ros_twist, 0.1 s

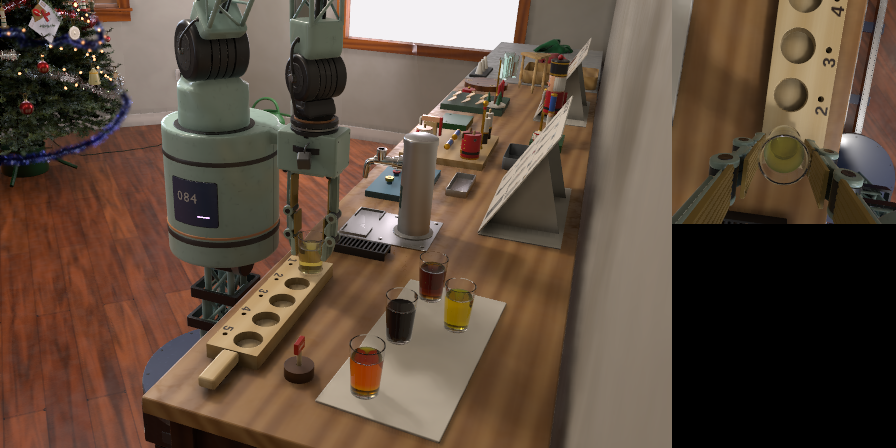R 307 380 882, 0 0 -100, 2 -100 0, 51. Camera 1455 858 1489, -85 -32 -41, -36 93 4

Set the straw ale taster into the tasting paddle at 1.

twist: {linear: {x: 0.002, y: 0.002, z: -0.011}, angular: {x: 0.00, y: 0.00, z: 0.00}}
gripper: {position: 0.079}
